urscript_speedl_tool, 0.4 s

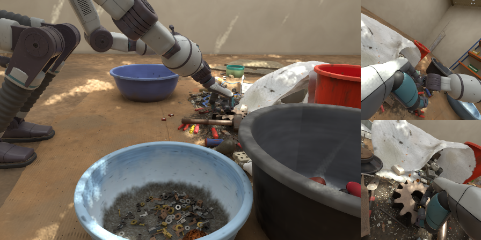R 219 460 1221, 4 100 1, 100 -4 0, 2, tips 24 42 133, 27 75 135, 9 55 93. L 40 215 1358, -17 37 -91, -98 0 18, 30, tips 21 -23 153, 22 -93 155, 9 -54 93. Camera 512, 1 38 92, 100 -2 0

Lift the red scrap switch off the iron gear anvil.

speedl(in_tool([0.000, 0.000, -0.002, 0.00, 0.00, 0.00]), a=5) # right
rq_move(255) # right
set_thumb([0.000, 0.013, -0.002]) # right
set_index([0.000, 0.000, 0.000]) # right
set_middle([0.000, 0.000, 0.000]) # right
speedl(in_tool([0.000, 0.000, 0.000, 0.00, 0.00, 0.00]), a=5) # left
rq_move(192) # left
set_thumb([0.000, 0.000, 0.000]) # left
set_index([0.000, 0.000, 0.000]) # left
set_middle([0.000, 0.000, 0.000]) # left
